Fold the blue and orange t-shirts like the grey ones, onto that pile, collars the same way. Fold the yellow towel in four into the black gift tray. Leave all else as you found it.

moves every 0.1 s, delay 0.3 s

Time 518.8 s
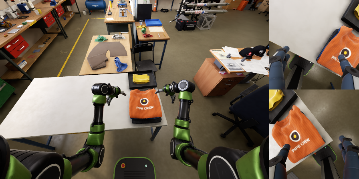C552 R559669366498598518587510452126t500425645i512574646m488574646e560654272 L465670361498598518586493550126t500576645i512426647m488426646e446655266 E500552

B482498501
B491499500
hold
hold
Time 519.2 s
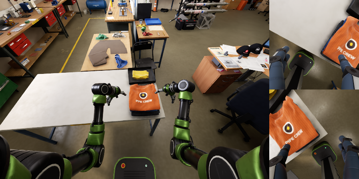C552 R559669367498598518587510452126t500425645i512574646m488574646e560654273 L465669361498598518586493550126t500576645i512426647m488426646e446655267 E500552

hold
hold
hold
hold
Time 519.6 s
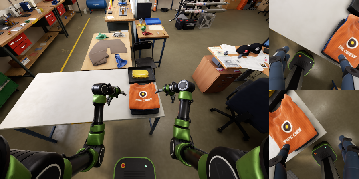C552 R560670366498598517587510452126t500425645i512574646m488574646e561653271 L465670361498598517586493550126t500576645i512426647m488426646e446655265 E500552

hold
hold
hold
hold
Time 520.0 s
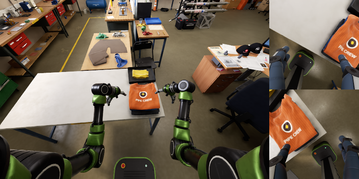C552 R560669366498598518587510452126t500425645i512574646m488574646e561654271 L465669360498598518586493550126t500576645i512426647m488426646e446655265 E500552

hold
hold
hold
hold
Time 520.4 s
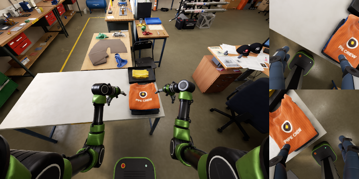C552 R560670366498598517587510452126t500425645i512574646m488574646e561654271 L465670360498598517586493550126t500576645i512426647m488426646e446655265 E500552

hold
hold
hold
hold
